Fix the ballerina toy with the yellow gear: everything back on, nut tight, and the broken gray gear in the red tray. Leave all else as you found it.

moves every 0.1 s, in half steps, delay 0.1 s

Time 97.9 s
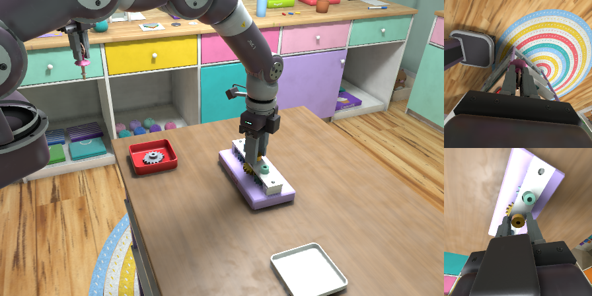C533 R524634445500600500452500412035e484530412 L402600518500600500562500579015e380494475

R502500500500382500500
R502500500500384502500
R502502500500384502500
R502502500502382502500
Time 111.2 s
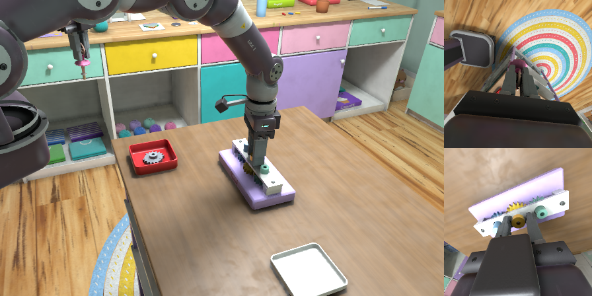C533 R524635445501600500528500404035e484531412 L402600518500600500562500579015e380494475

R502502500500384502500
R502502500500384500500
R502502500500384500500
R502502500500382500500
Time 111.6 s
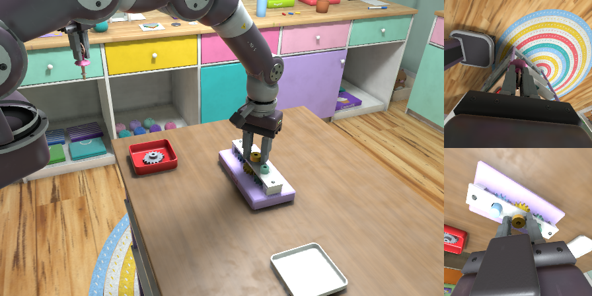C533 R524635445500600500592500461035e485531412 L402600518500600500562500579015e379494475

R502502500500382500500
R502500500502382500500
R502500500502396502500
R502502500500416500500
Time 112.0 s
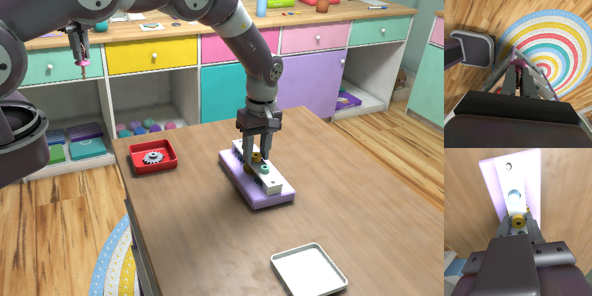C533 R524635445500600500588500548035e485531412 L402600518500600500562500579015e380494475

R504502499500446500465
R502502500500476500500
hold
hold
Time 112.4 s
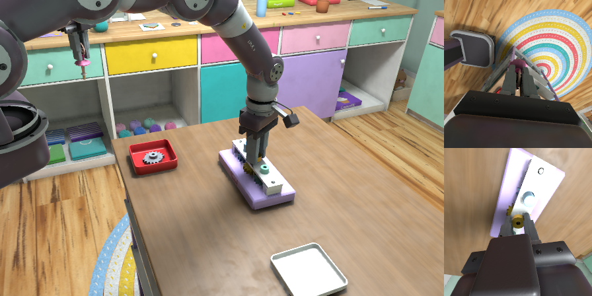C533 R524635445500600500560500580026e485531412 L402600518500600500562500579015e379494475

R502502500500526500500
R502502500500572500500
R502502500500602500500
R502502500498612500500
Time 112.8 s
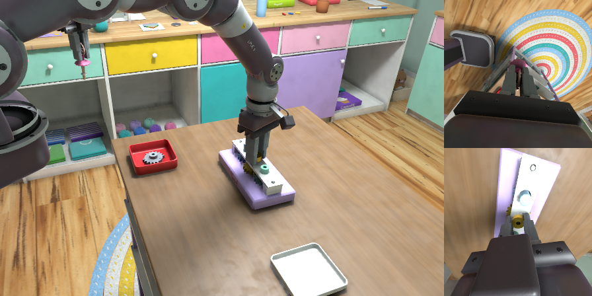C533 R524635445500600500578500563025e485531412 L402600518500600500562500579015e380494475

R502502500498612500500
R502502500498614500500
R502502500498612500500
R502502500498612500500
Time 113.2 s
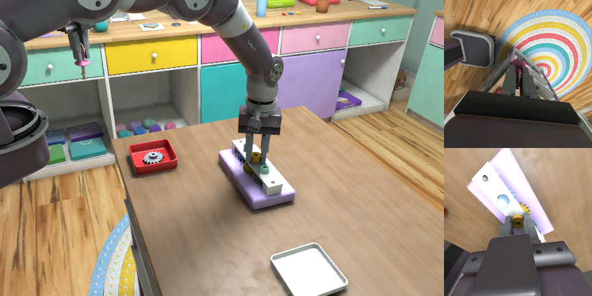C533 R524635445500600501599500483025e485531412 L402600518500600500562500579015e380494475

R502502500498612500500
R502502500498612500500
R502502500498614500500
R502502500498614500500
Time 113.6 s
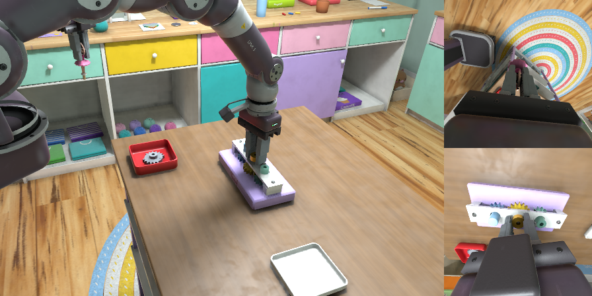C533 R524635445500600501552500415025e485531412 L402600518500600500562500579015e380494475

R502502500498612500500
R502502500498612500500
R502502500498614500500
R502502500498612500500
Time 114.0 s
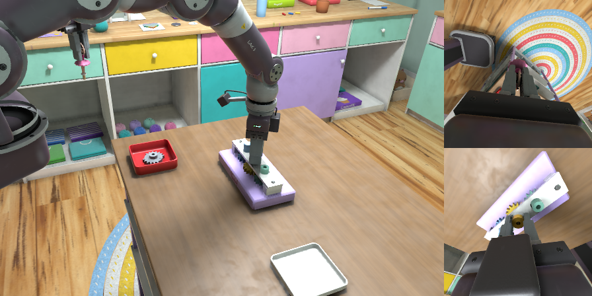C533 R524635445501600501469501405025e485531412 L402600518500600500562500579015e379494475

R502502500498612500500
R502502500498614500500
R502502500498612502500
R502502500498614502500
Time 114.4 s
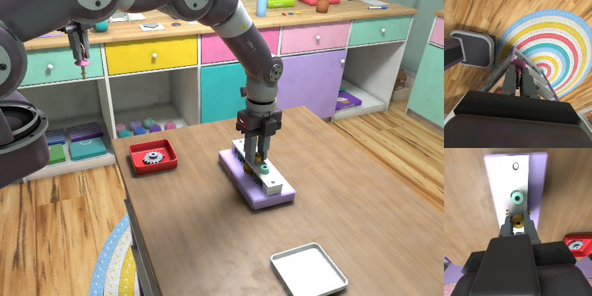C533 R524635445501600500408501461025e485531412 L402600518500600500562500579015e379494475

R502502500498612500500
R502502500498612500500
R502502502498588502500
R502502502500542502500
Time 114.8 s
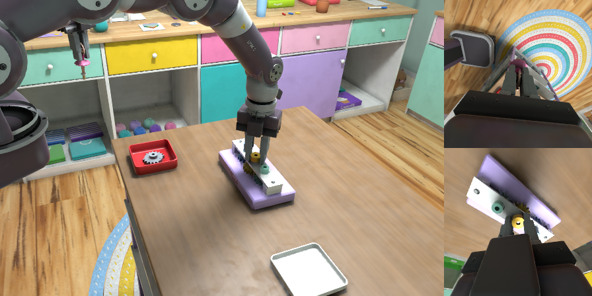C533 R524635445500600500410500544025e485531412 L402600518500600500562500579015e379494475

hold
R502502500500500500500
hold
hold
R502502500500500500510
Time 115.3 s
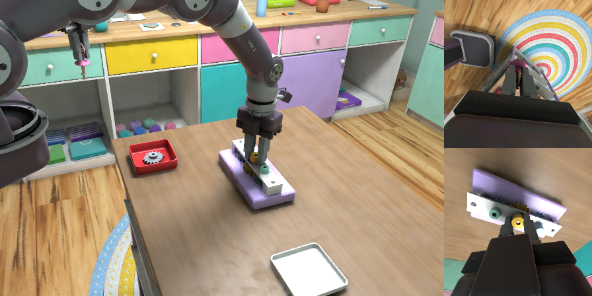C533 R524635445500600500420500560025e485531412 L402600518500600500562500579015e380494475

hold
hold
hold
R502500502500472500500
R502500502500426502500
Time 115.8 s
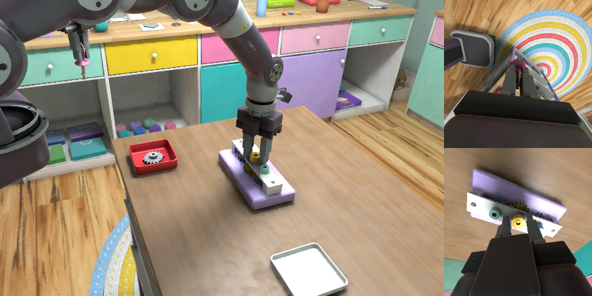C533 R524635445500600500420500560035e485531412 L402600518500600500562500579015e380494475

R502502500500394502500
R502502500502384500500
R502500500502382500500
R502500500500382502500
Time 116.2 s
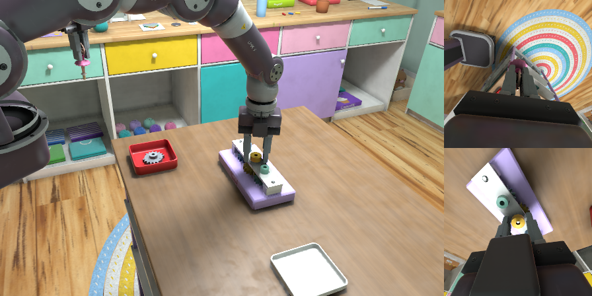C533 R524635445500600500400500494035e485531413 L402600518500600500562500579015e380494475

R502502500500384502500
R502502500500382500500
R502502500500384500500
R502502500500384502500
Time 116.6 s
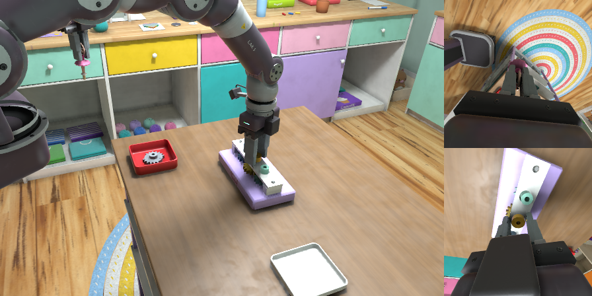C533 R524635445501600500442500418035e484531413 L402600518500600500562500579015e380494475

R502502500500384502500
R502502500502382502500
R502502500502382502500
R504502499500382500500
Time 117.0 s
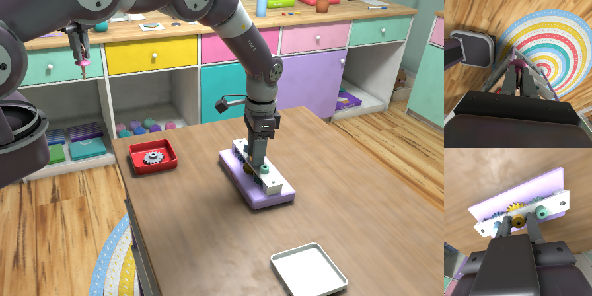C533 R524635445500600500527500404035e485531412 L402600518500600500562500579015e380494475

R502500500500382500500
R502500500500382500500
R502502500500382500500
R502502500500382502500
